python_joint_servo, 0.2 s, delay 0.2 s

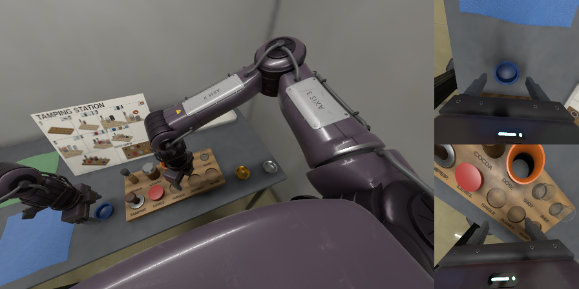R joints 100 10 -110 106 -70 4 138, 379 13 122, 0 0 -100, 73 -68 0, 79. L joints 101 71 -125 109 -66 -5 -141, 400 360 64, 0 1 -100, 100 5 0, 86. Torso joints 777. Base. Camera 124 -24 658, 54 -21 -81, -36 -93 0
right.servo_j([1.745, 0.174, -1.915, 1.854, -1.223, 0.072, 2.412])
right.gripper.move(0.079)
left.servo_j([1.770, 1.242, -2.184, 1.902, -1.153, -0.081, -2.462])
left.gripper.move(0.086)
torso.move(0.777)
base.move(0.000, 0.000, 0.000)

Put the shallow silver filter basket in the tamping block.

right.servo_j([1.777, 0.470, -1.983, 2.066, -1.210, 0.010, 2.374])
left.servo_j([1.747, 1.230, -2.193, 1.886, -1.123, -0.088, -2.468])
